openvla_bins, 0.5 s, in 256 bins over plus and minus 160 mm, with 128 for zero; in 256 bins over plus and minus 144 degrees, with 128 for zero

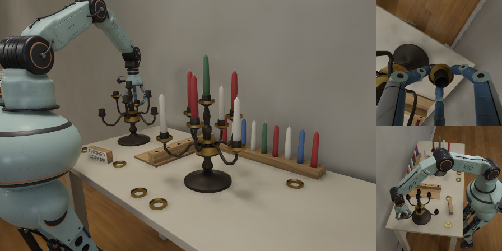R -279 -125 1545, 5 97 25, 72 -21 66, 47, tips 0 -28 146, 30 18 146, -27 16 146. Base. Camera 1172, -3 -96 -26

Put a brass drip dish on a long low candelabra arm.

128 127 129 128 128 128 51 128 130 128 128 128 128 128 128 128 128 128 128
